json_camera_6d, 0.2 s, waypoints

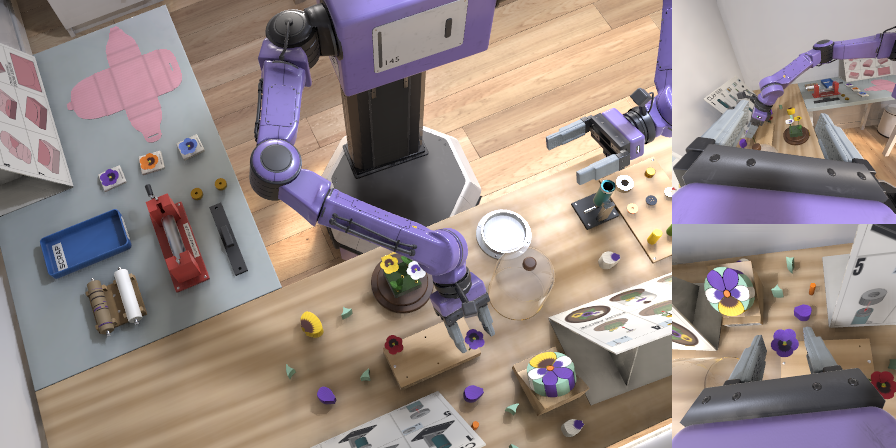R 266 216 1425, 37 80 47, -87 48 -14, 54. L 416 -118 1325, -91 41 -3, -31 -65 69, 94. Base. Camera 2332, -8 -41 -91
{"right": {"position": [0.266, 0.216, 1.425], "rotation": [0.338, 0.354, -0.872, -0.866, 0.480, -0.141], "gripper": 0.054}, "left": {"position": [0.416, -0.118, 1.325], "rotation": [-0.265, -0.637, -0.724, -0.312, -0.654, 0.690], "gripper": 0.094}, "base": [0.000, 0.000, 0.000]}

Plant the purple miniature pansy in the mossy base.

{"right": {"position": [0.266, 0.219, 1.428], "rotation": [0.336, 0.349, -0.875, -0.866, 0.480, -0.141], "gripper": 0.054}, "left": {"position": [0.415, -0.119, 1.325], "rotation": [-0.265, -0.638, -0.723, -0.311, -0.653, 0.690], "gripper": 0.094}, "base": [0.000, 0.000, 0.000]}
